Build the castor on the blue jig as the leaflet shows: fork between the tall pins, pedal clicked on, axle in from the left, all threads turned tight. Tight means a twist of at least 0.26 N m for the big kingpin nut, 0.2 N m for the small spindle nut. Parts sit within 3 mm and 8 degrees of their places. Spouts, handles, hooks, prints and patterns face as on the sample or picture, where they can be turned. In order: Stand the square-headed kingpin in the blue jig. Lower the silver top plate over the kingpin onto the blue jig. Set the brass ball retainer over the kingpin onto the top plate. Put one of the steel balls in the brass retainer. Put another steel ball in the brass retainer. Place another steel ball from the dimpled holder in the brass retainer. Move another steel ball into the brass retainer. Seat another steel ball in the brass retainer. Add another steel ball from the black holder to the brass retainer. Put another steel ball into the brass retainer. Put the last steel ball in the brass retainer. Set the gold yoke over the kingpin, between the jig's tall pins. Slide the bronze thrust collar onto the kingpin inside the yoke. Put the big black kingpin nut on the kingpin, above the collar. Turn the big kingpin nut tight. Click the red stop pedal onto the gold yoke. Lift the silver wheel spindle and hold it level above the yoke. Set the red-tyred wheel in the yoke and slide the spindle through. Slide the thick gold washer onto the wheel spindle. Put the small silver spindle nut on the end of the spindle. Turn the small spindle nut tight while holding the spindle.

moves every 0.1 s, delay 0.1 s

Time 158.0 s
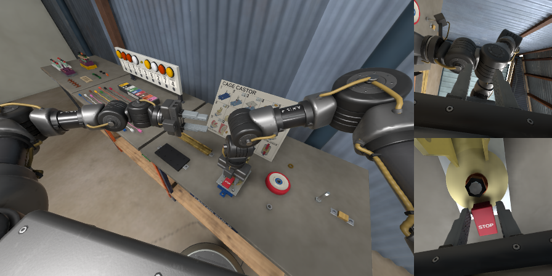C546 R525635320500600501579500438042e579538313 L501567331597500477500400499034e374560320

hold
R500496500 L501504500
R500489500 L503511499
R509481498 L505522498
R524476495500499500500 L508535498
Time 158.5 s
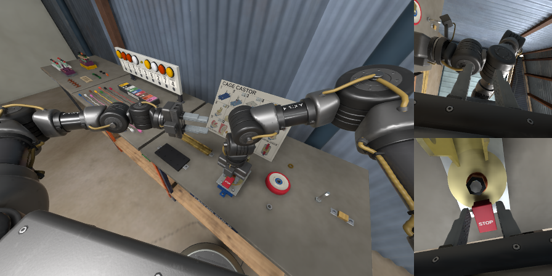C546 R526632320500600500579500438042e579536313 L502570331597500477500400499034e375561320

R540479493500498500488e538480487 L512544498
R550489492500497500500e547485484 L517546497
R556496490499497500500 L518539496
R557498490499497500500 L516525496
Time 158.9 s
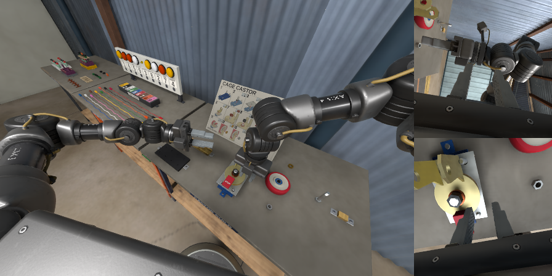C546 R542625317500600500581500441030e593529308 L507588330597500477500400499034e380569323

R556498490500497500500 L511511497
R555499490500497500500 L505503498
R555499490500497499500e545498470
R556498490500497499500e544497466
